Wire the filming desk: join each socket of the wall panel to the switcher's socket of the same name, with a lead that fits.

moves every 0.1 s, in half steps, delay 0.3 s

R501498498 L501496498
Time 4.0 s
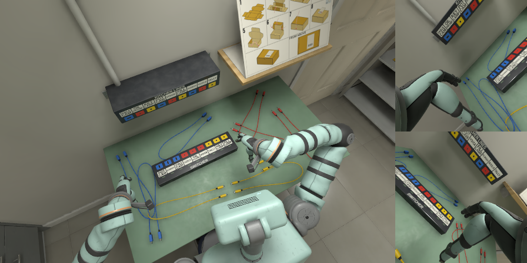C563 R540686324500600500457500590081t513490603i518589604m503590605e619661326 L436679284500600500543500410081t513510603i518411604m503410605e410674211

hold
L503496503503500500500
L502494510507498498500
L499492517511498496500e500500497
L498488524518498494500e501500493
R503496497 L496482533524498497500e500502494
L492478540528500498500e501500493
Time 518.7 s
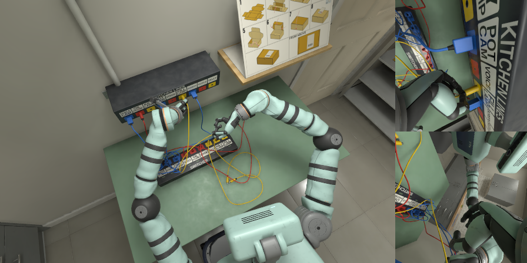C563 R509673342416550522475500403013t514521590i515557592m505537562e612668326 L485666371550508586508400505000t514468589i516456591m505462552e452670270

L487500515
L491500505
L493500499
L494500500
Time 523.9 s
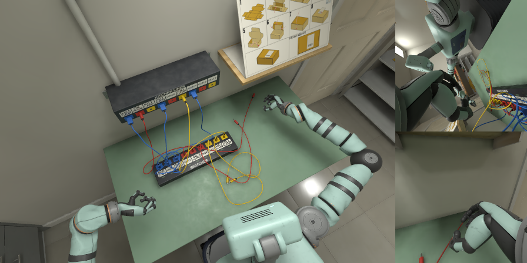C563 R578714398428567517524500597013t514521590i515557592m505537562e648679308 L449684283536550578409500542013t514479590i514443591m505463562e419676189

B502544500
B502536500
B502521500
hold
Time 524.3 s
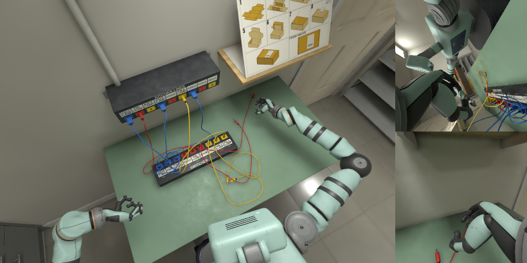C563 R561713392428567518524500597013t514521590i515557592m505537562e632679301 L432684276537550579409501542013t514479590i514443591m505463562e403676183

hold
hold
hold
hold
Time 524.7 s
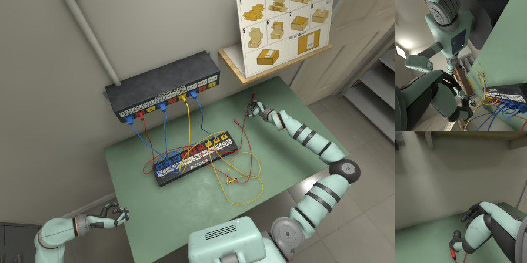C563 R557714390428567517524500597013t514521590i515557592m505537562e627679299 L429684275537550578409500542013t514479590i514443591m505463562e398677182

hold
hold
hold
hold
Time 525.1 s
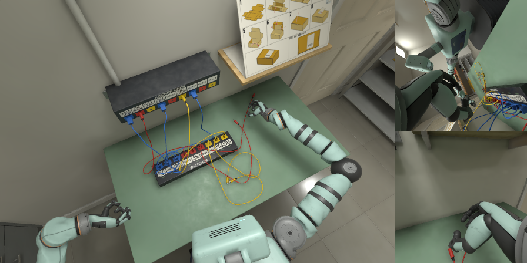C563 R556713390428567518524500597013t514521590i515557592m505537562e627679300 L428684274537550579409500542013t514479590i514443591m505463562e398676181

hold
R500510497
R500530497
R501552498
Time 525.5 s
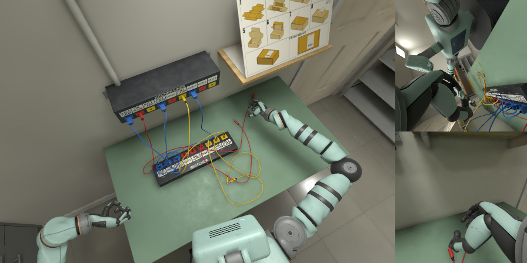C563 R557714390428567517524500597013t514521590i515557592m505537562e627679300 L429684274536550578409500542013t514479590i514443591m505463562e398676181

R504572498
R503576497
R500568497
R500546497
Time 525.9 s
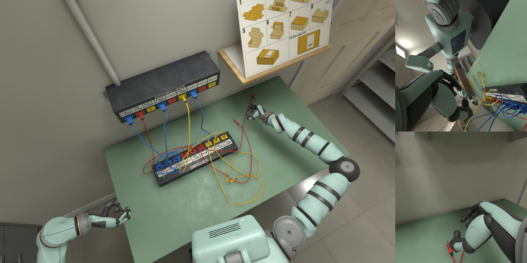C563 R557725390428567518524500597013t514521590i515557592m505537562e627682301 L428684274536550579409500542013t514479590i514443591m505463562e398676181

R500524497
R500508497
hold
hold
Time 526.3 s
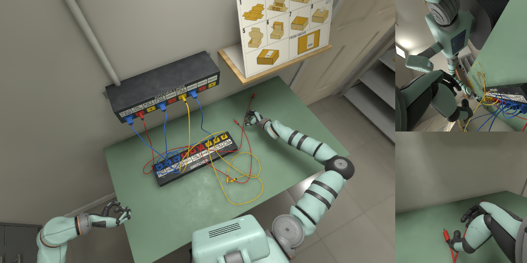C563 R557737390428567517523500597013t514521590i515557592m505537562e626685303 L428684274536550579409500542013t514479590i514443591m505463562e398676181

R492506501500506500500
R480518502500514500500
R466532506500522500500
R460540511501526498500
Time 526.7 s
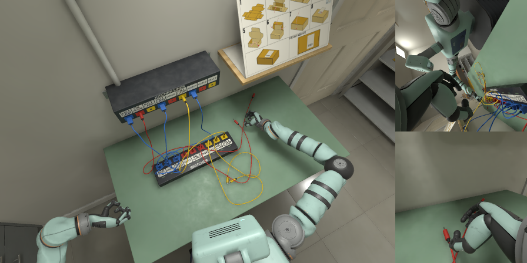C563 R556738390428567519525500597013t514521590i515557592m505537562e625686304 L428684274536550579409500542013t514479590i514443591m505463562e398676181

R464538509503522500500
R475532505502514501500
R489520501
R496512499
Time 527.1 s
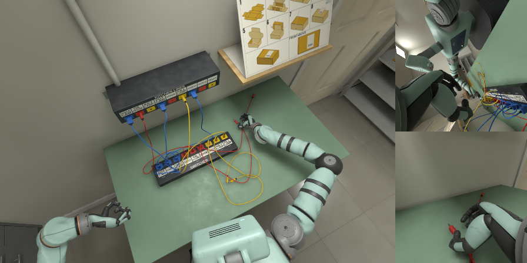C563 R549747393433567531541500591013t514521590i515557592m505537562e620693310 L428684275536550578409500542013t514479590i514443591m505463562e398676181

hold
hold
R501498498
hold
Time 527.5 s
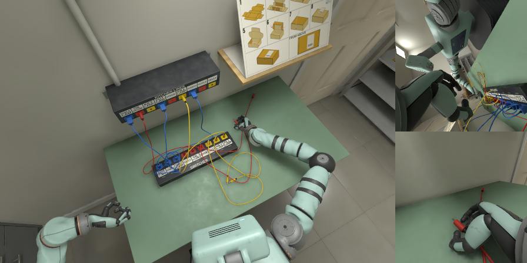C563 R547750393433567532543500590013t515521590i515557592m505537562e618696312 L428684274536550579409500542013t514479590i514443591m505463562e398676181

Rt500502500i500497500
Rt500505500i500495500
hold
Ri501495500
Ri501495500
Rt500502500
Rt500504498i501495497m500500499
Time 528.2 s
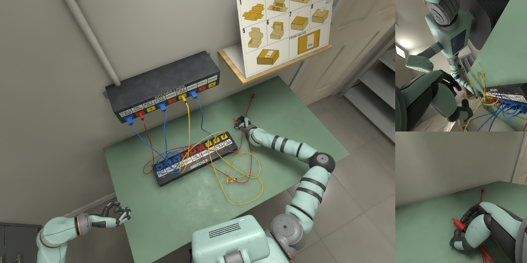C563 R547750393433567532543500590007t515525590i515553592m505537562e618696312 L428684274536550579409500542013t514479590i514443591m505463562e398676181

Rt501511494i502489493m500500497
Rt501512493i502488492
Rt501510494i502491494
Rt501513494i501489494m500500497
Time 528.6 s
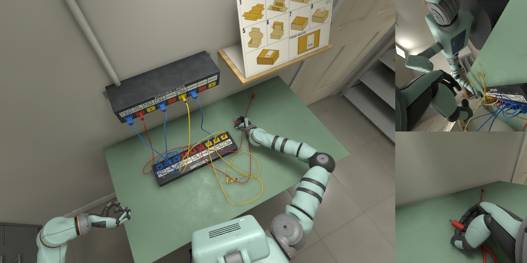C563 R547751393433567532543500590004t515527590i516550591m505537562e618696312 L428684274537550579409500542013t514479590i514443591m505463562e398676181

hold
Ri499488494
Rt502512495i498488493m500500498
hold
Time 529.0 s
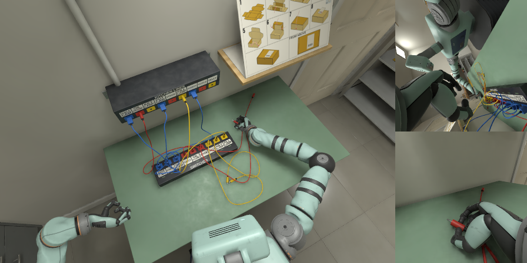C563 R547750393433567532543500590002t515528589i519548591m505538558e618696312 L428684274536550579409500542013t514479590i514443591m505463562e398676181

Rt503512495m500500498
hold
Rm500500498
hold
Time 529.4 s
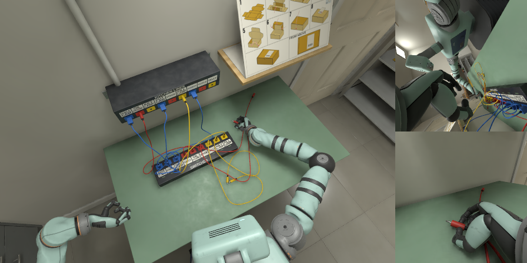C563 R547750393433567532543500590001t514529589i515548591m505538556e618696312 L428684274536550579409500542013t514479590i514443591m505463562e398676181

R501496498t503508497i502491495m500500498
R501490498t502507497i501492495
R501480498
R500460497i502492495e497480500
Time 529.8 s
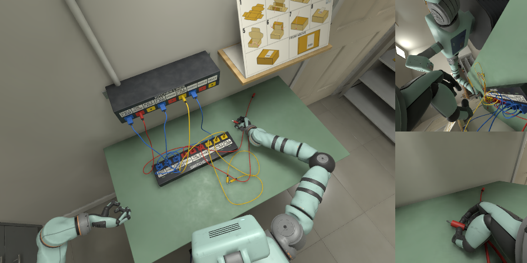C563 R547750393433567532543500590001t515529589i515548592m505538554e618696312 L428684274537550579409500542013t514479590i514443591m505463562e398676181

R497440495497502503500e501470496
R486420486491504508500e498462496
R478408476487506513500
R466400463480510517500
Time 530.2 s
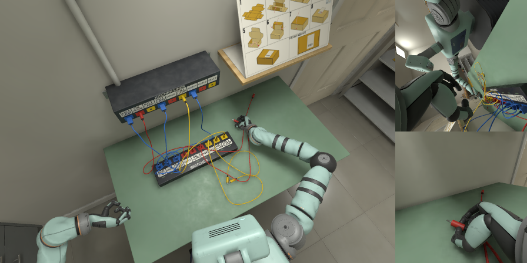C563 R547745393433567532544500590002t515529589i515548592m505538553e619692311 L428684274536550578409500542013t514479590i514443591m505463562e398676181

R456400453475512521500
R448402443474512522500t502509496i501490493
R442406438474510522500t502511495i501488492
R440408434475510521500t502513494i502486490
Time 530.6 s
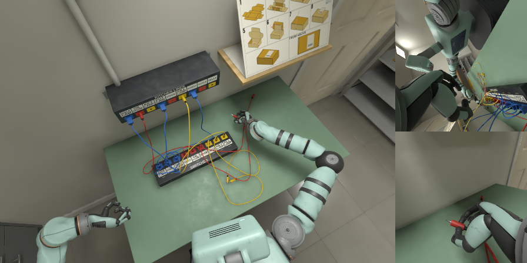C563 R540724387428563529549517586002t515529589i517548592m505538553e619683309 L428684274537550579409500542013t514479590i514443591m505463562e398676181

R439410433475512521500t502514493i502485489 L503496500
R437414432475512521500t503516492i502483488 L511494509
R434416432476510522500t503517491i503483487 L525492523
R432418435476510522500t504518491i504482487e452468517 L544488544
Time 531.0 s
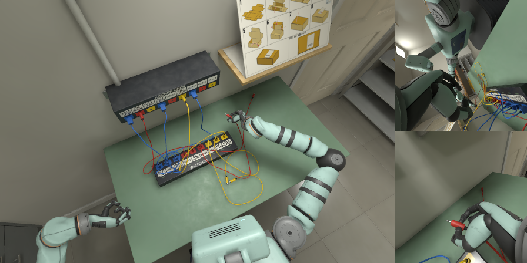C563 R526702371420555523551544574001t515529589i516548591m505538553e615677310 L429684275537550578409500542013t514479590i514443591m505463562e398676181

R432420435475510521500e445464516 L563484566
R429422435474512522500e436466517 L575480579
R426424438472512524500e432468516 L583478585
R421426444470512527500 L586476588
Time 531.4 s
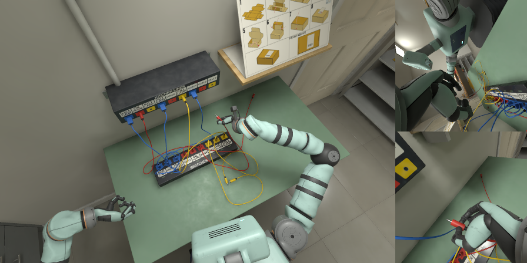C563 R513686358414547521549562561001t516530589i516548591m505538553e605670313 L435683282537550578409500542013t514479590i514443591m505463562e394682194

R418428455468514528500 L587476586
R418444476470514527500 L586478588
R422460503474514525500 L584478586
R435484534482510519500 L580480582
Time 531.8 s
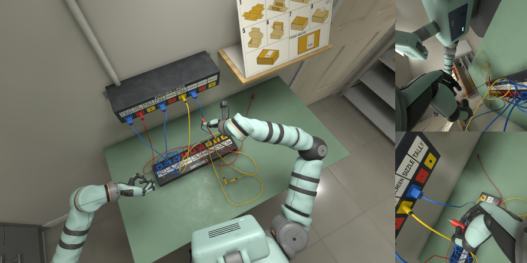C563 R495669345409535521541582540001t516530589i515548591m505538553e589663316 L453678302537551578409500542013t514479590i514443591m505463562e396684221

R451506555490506512500 L570480572
R466516563 L551484551
R475516558500500503500 L532490530
R484512541t501517490 L515494513
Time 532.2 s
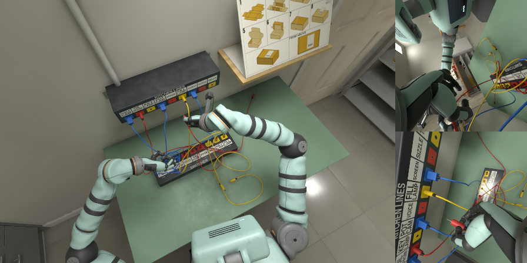C563 R478663348406526524530593520001t516530589i515548591m505538553e573663318 L470674321537551578410500543013t514479590i514443591m505463562e406681243

R491508524
R497502510t501516491i504483489
Rt501514493i503485491
Rt501510496i502488494m500500499
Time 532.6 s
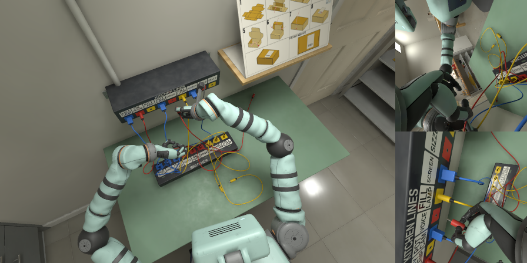C563 R473666360406524524529594518001t516530589i515548591m505538553e567666319 L476673328537550578409500542013t514479590i514443591m505463562e410680247

Rt501508497i502490495
hold
Ri500489494
hold
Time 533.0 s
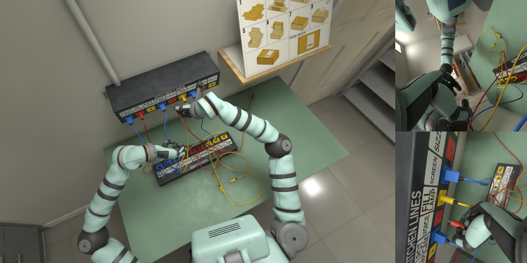C563 R472667360406524524529594519001t514530590i517549592m505538552e567666319 L476673328536550578409500542013t514479590i514443591m505463562e410680247

hold
hold
hold
hold
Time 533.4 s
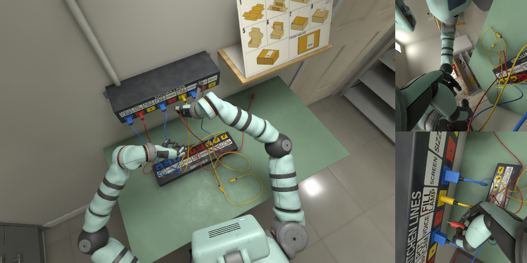C563 R472667361406524524529594519001t514529590i515548593m505538552e567666319 L476673328536550578409500542013t514479590i514443591m505463562e410680247

R500496503495498496500
R498494506490498494500
R494492510482496493500t502510495i502488493m500500501
R493492515479494490500t502512494i503487492
R493494515485496493500t503514493i503485490
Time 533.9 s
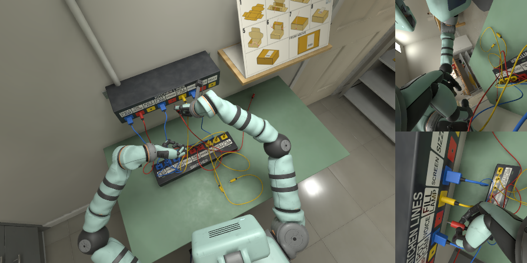C563 R472667362406527522531594516001t514529590i515548593m505538552e564665318 L476673328536550578409500542013t514479590i514443591m505463562e410680247

R495494512493498496500t503515491i501483488
R498494509t503517490i504482487 L503496497
R500496506t504519489i505481486
R500500506
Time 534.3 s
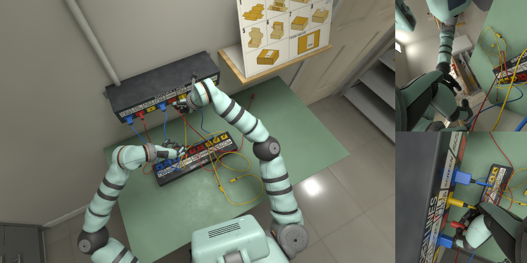C563 R470666365407534515535593505001t513530590i515548592m505538553e553662314 L476673328536550578409500542013t514479590i514443591m505463562e410680247

hold
hold
hold
hold
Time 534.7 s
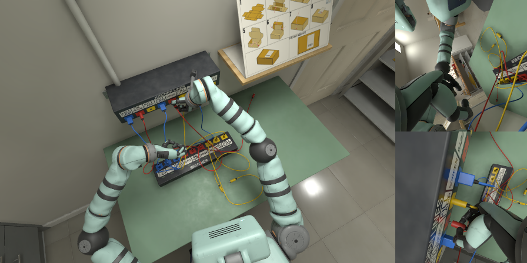C563 R470666366407534516535593505000t513530590i515548592m505538553e551662314 L476673327536550578409500542013t514479590i514443591m505463562e410680247

R503500503
R502500504
R500502506
R499502507
R499502507
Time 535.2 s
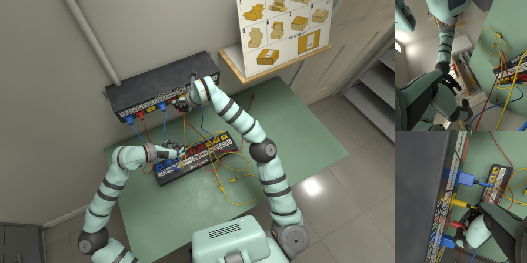C563 R470666366407534516535594505000t512530590i515548592m505538553e551662314 L476673327536550579409500542013t514479590i514443591m505463562e410680247

R499502507
hold
hold
hold
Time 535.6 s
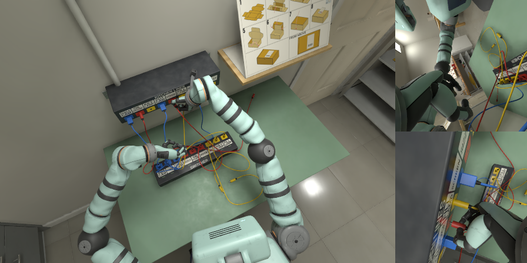C563 R469666367407534516535594505000t512530590i515548592m505538553e549662313 L476673327536550579409500542013t514479590i514443591m505463562e410680247

hold
R502500504
R500500506t507523485i506477482
R498500509t507523484i506476481
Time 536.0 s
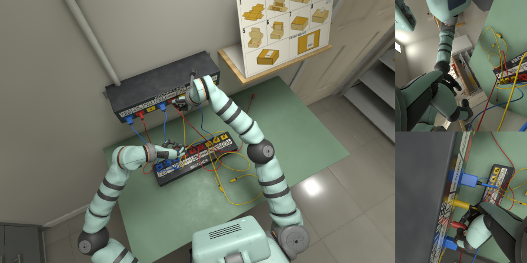C563 R469666367407534516535594505000t512530590i515548592m505538553e549662313 L476673327536550579409500542013t514479590i514443591m505463562e410680247

R497500510t507524483i506476480
R495502512
R494502513
R496502515e435502466
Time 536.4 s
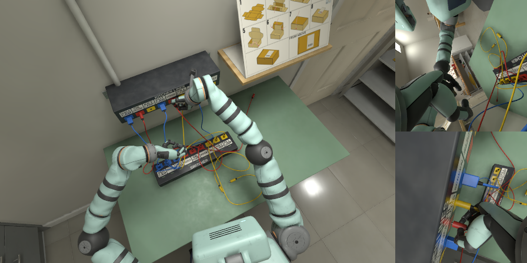C563 R469666368407534516535594505000t511531589i515549592m505538553e546662312 L477673327536550579409500542013t514479590i514443591m505463562e410680247

Re433502462
R499504507
R500504506e518502513
R503504500e554502535
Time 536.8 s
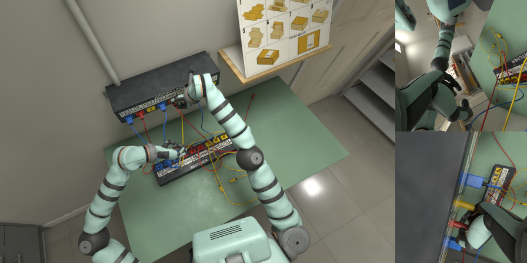C563 R468666369407534516535594504000t509533588i515550592m505538553e534662305 L477673327536550579409500542013t514479590i514443591m505463562e410680247

R508504494e567502538
R508504491
R505502494
hold
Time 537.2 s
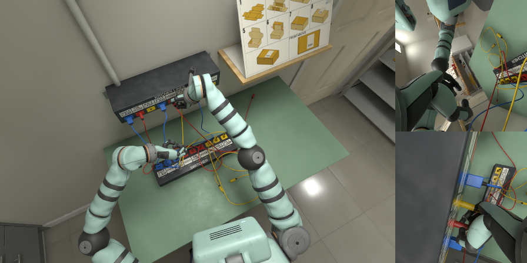C563 R468666369407534516535594505000t510532589i515550592m505538553e544661310 L476673328536550578409500542013t514479590i514443591m505463562e410680247

hold
R503498497i506475480 L492500485
R501498498500500500500t507517489i504481486m500499502 L478502471
Rt505503499i501496496m500500505 L457506448
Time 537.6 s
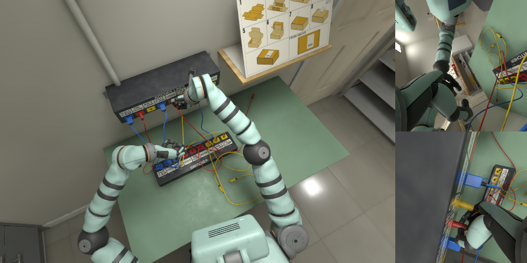C563 R468666369407534516536593505000t510531589i515549592m505538553e546661311 L476673328536550579409500542013t514479590i514443591m505463562e410680247

R503498497t504492502i499507499m500499509 L440512429
R506498492t504489502i499509499 L427514415
R512496486t503488502i498509500m500500506 L420516409
R521492475t501494500i499506500m500500504 L421516405e463508385
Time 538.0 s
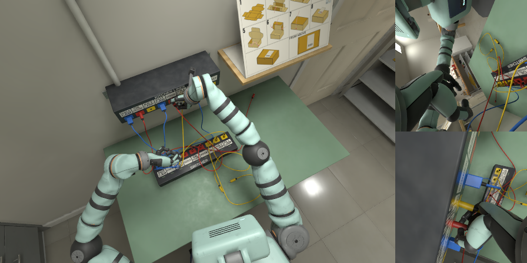C563 R468666369407534516535593505001t512530590i515551592m505537557e545661311 L467675317536550579409500542013t514479590i514443591m505463562e402683236

R531486466500500500500t500499499m500500502 L422514403
R543472458m499500500 L422514403
R553458456496502502500i500498500m500500499 L421516405
R561444452488508508500t500501500 L427516413
